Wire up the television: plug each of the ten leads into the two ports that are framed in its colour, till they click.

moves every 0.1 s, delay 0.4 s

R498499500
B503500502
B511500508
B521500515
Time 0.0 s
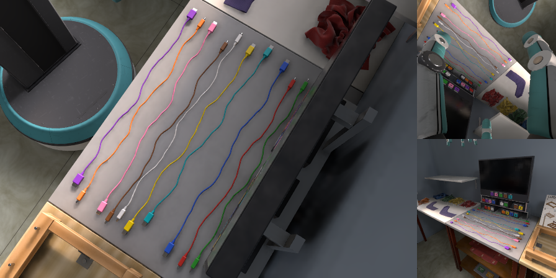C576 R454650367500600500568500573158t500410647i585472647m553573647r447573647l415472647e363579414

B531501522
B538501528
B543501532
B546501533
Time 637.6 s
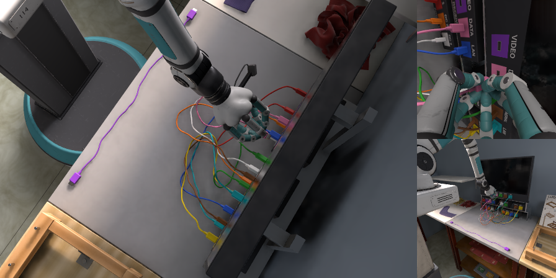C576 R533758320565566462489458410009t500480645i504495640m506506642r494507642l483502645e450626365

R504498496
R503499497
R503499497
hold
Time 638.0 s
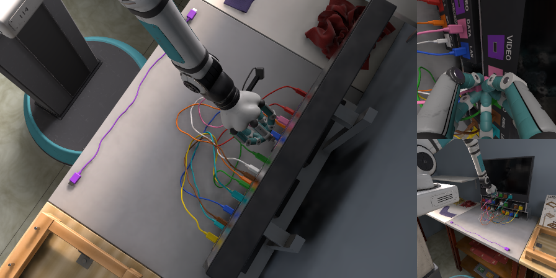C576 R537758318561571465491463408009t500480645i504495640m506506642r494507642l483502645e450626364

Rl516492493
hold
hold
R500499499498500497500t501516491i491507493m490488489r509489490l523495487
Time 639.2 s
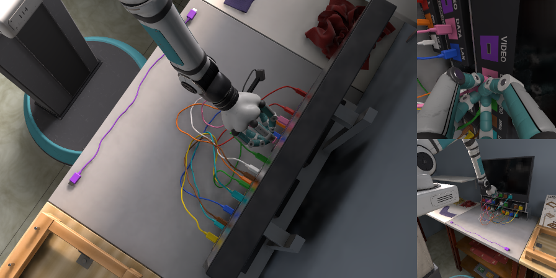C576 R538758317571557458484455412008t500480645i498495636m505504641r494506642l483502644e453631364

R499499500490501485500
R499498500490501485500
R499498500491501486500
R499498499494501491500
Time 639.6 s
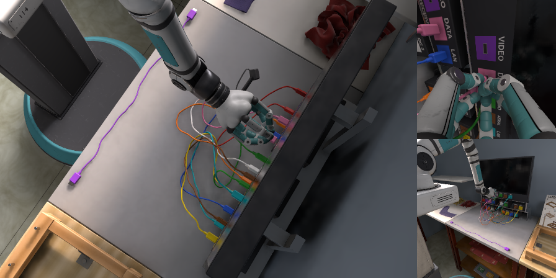C576 R538758318579536450472448419007t500481645i498495636m506504641r495506641l483502644e458639364

hold
hold
hold
R501495498500500498500
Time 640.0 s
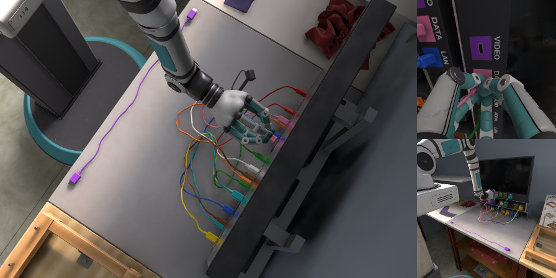C576 R537758318582516446462445426007t500481645i498495635m506503641r496506641l484502644e462649363

R501493497501500497500t501519489l526494485
R501494496502501497500
R501496496503501497500
R501497496
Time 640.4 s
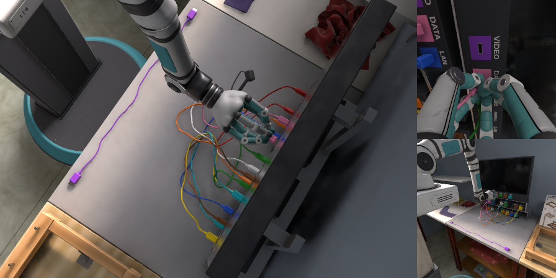C576 R537758318583515446461445426006t500481645i498495635m506503641r496506641l484502644e462650363

R501497495500500499500t501519489i496508496
R502498496498500500500
R503498497497500501500
R504498498496500501500
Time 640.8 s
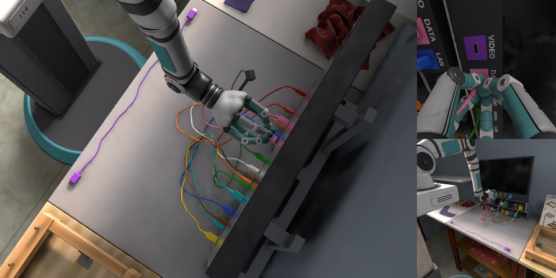C576 R537757318583515446460449424006t500481645i497495635m507503641r496506641l484502644e462649363

R504497498496501501500
R503498497
R503497495t501518489i496509497r510486488l526492485
R503498494500500498500
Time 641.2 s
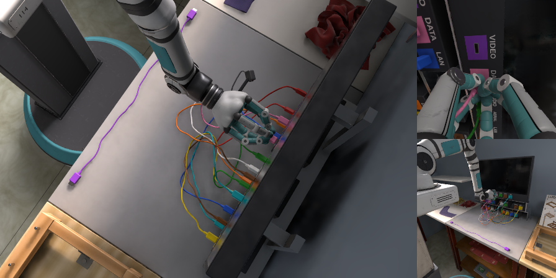C576 R538757318583515446461446425006t500482645i497495635m507502641r496506641l484503644e462649363

R503498494501500497500
R503498494501500498500
R504498495
Rt500516490i496507495l525499484
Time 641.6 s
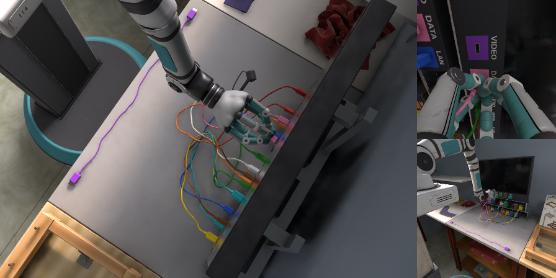C576 R538757318582515446461445426005t500482645i497495635m507502641r496506641l484503644e462649363

R504498496
hold
Rt500513493i500506500l523497486
Rt500511494
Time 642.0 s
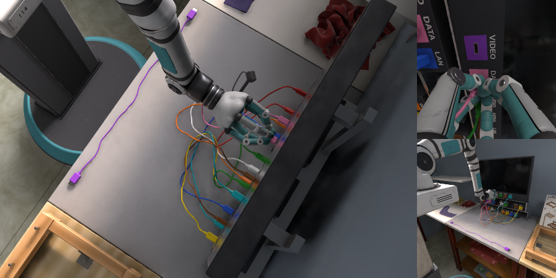C576 R538757317583515446461446425004t500484643i494496633m507500640r498506641l485503643e462649362

Rl523499485
R497497502t500492506i522498517m501514508r492507507l499493504
Rt500495506
Rt500496504i521498515m500512506r493505505l499494502
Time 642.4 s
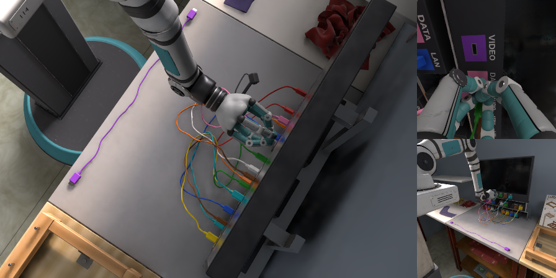C576 R539757316583514446461446426000t500489641i492497630m508498639r499505640l487502643e462650362

Rm500505501r497502502
Rt500502500m500501500r499501501l500499500
Rr499501500
Rt500501500
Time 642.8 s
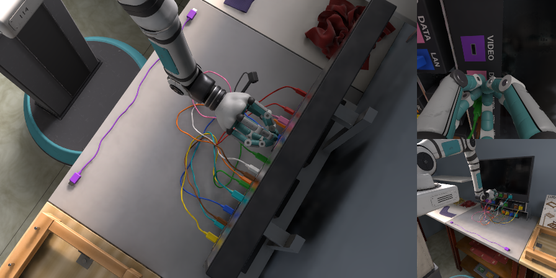C576 R539756317583514446460446426014t500483647i510496645m509511647r493511646l486496646e462649362

Rl500501500
hold
hold
hold
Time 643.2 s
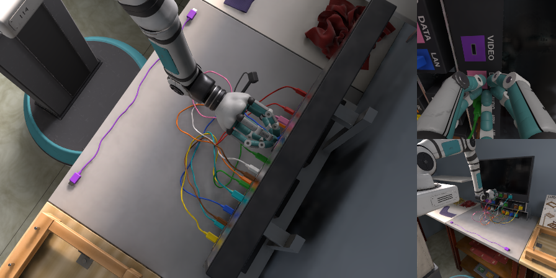C576 R539756317583514446460446426014t500485647i514495646m509512647r491512647l486495646e462649362

hold
hold
hold
hold
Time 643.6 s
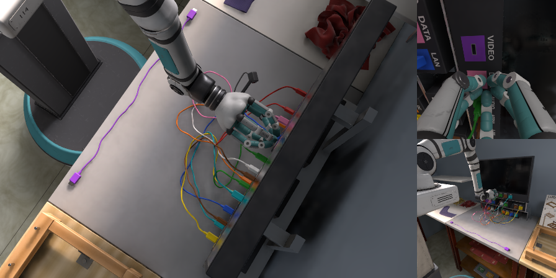C576 R539756317583514446460446426014t500485647i514495646m509512647r491512647l485496646e462649362

hold
hold
hold
hold
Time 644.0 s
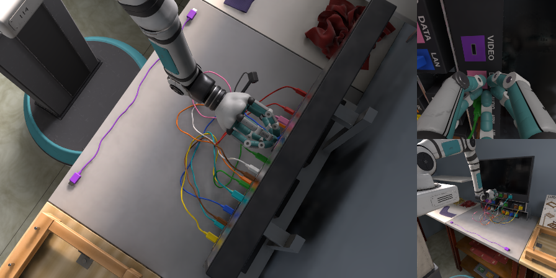C576 R539756317583514446460446426014t500485647i514495646m509512647r491512647l485496646e462649362

hold
hold
hold
hold
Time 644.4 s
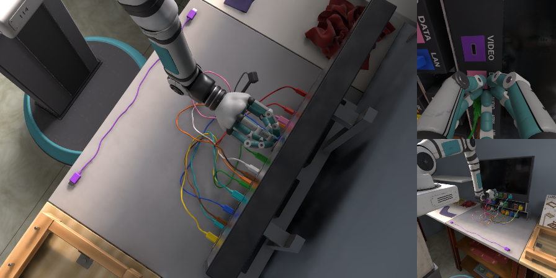C576 R539756317583514446460446426014t500485647i514495646m509512647r491512647l485496646e462649362

hold
hold
hold
hold
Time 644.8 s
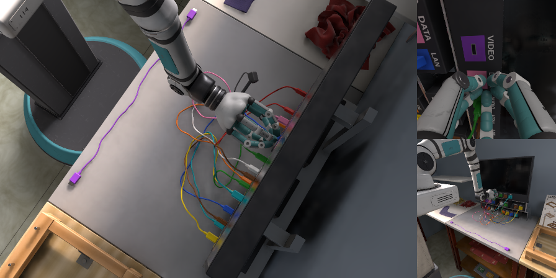C576 R539756317583514446460446426014t500485647i514495646m509512647r491512647l485496646e462649362

hold
hold
hold
hold
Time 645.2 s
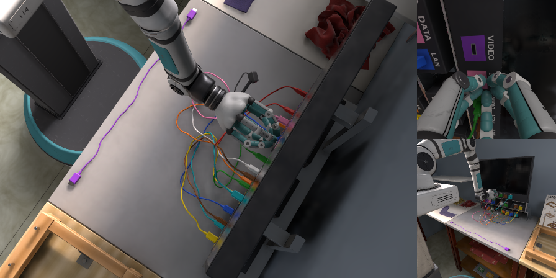C576 R539756317583514446460446426014t500485647i514495646m509512647r491512647l485496646e462649362

R496498502502500502500t500498500i502499500m501501500r499501500l499499500
R492495506504501504500t500495500i505498500m503504500r497504500l496498500
R487489512505501506500t500492500i508497500m505507500r495506500l492497500
R484485517505502507500t500493500i507498500r496506500
